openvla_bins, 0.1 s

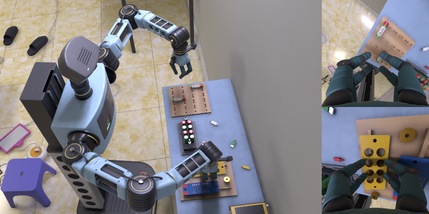R 196 255 1514, 8 40 91, 10 91 -40, 38, tips 19 -28 130, 19 27 131, -19 26 130, -19 -28 130. L 96 -162 1693, 9 60 79, 61 59 -52, 17, tips 19 17 131, 19 -17 131, -19 -17 130, -19 17 131. Base. Camera 1411, -9 -60 -80

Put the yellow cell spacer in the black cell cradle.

128 126 125 128 126 125 52 128 130 128 128 126 128 128 127 128 128 129 128 128 128 128 128 128 128 40 128 128 128 128 128 128 128 128 128 128 128 128 128 128 128
